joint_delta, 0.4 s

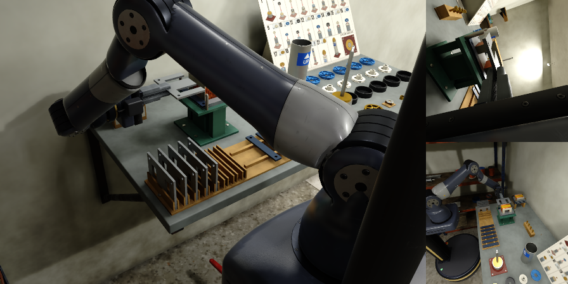R joints -27 74 56 -72 110 43, 580 37 143, 1 -100 0, 0 0 100, 5. Torso joints 525. Base. Camera -153 405 566, 67 -47 -58, -56 -83 1

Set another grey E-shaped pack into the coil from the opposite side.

R504510502496498508496 B500500500
